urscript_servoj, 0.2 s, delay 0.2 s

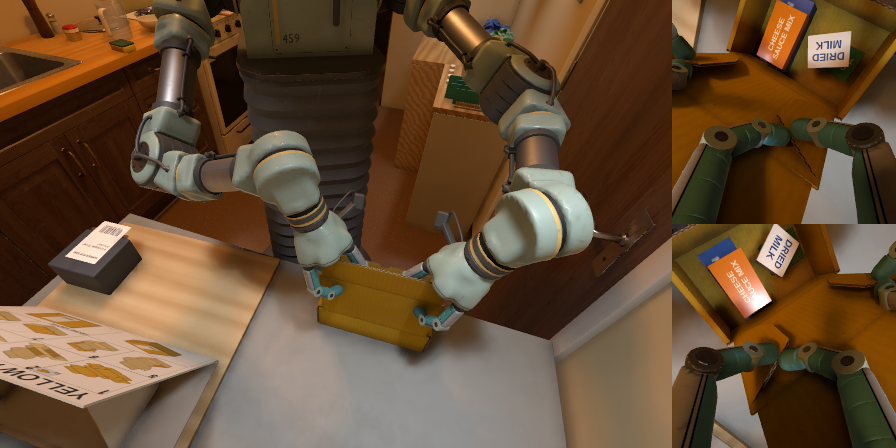R joints 50 15 -50 93 88 -111 86, 545 -7 188, 18 34 -92, 98 5 21, 6, tips 0 -14 142, 4 1 138, -13 5 141. L joints 73 18 -76 50 -117 103 117, 600 102 188, -18 -34 -92, -51 83 -21, 6, tips 0 15 142, 4 0 138, -13 -5 141. Torso joints 486. Base. Camera 838 -88 649, -68 14 -72, 18 98 3
servoj([0.8704, 0.2620, -0.8645, 1.6288, 1.5302, -1.9420, 1.5077]) # right
rq_move(244) # right
set_thumb([0.000, -0.014, 0.142]) # right
set_index([0.004, 0.001, 0.138]) # right
set_middle([-0.013, 0.005, 0.141]) # right
servoj([1.2803, 0.3105, -1.3279, 0.8806, -2.0479, 1.7930, 2.0465]) # left
rq_move(244) # left
set_thumb([0.000, 0.015, 0.142]) # left
set_index([0.004, 0.000, 0.138]) # left
set_middle([-0.013, -0.005, 0.141]) # left
set_torso([0.486])
set_base([0.000, 0.000, 0.0000])

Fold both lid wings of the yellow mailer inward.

servoj([0.8551, 0.2503, -0.8344, 1.6152, 1.4979, -1.9026, 1.1614]) # right
rq_move(255) # right
set_thumb([0.000, 0.004, 0.134]) # right
set_index([-0.009, -0.005, 0.130]) # right
set_middle([0.010, -0.006, 0.128]) # right
servoj([1.2841, 0.2906, -1.3384, 0.8464, -1.9948, 1.7781, 1.7347]) # left
rq_move(255) # left
set_thumb([0.000, 0.001, 0.135]) # left
set_index([-0.005, 0.003, 0.132]) # left
set_middle([0.008, 0.004, 0.130]) # left
set_base([0.000, 0.000, -0.0002])
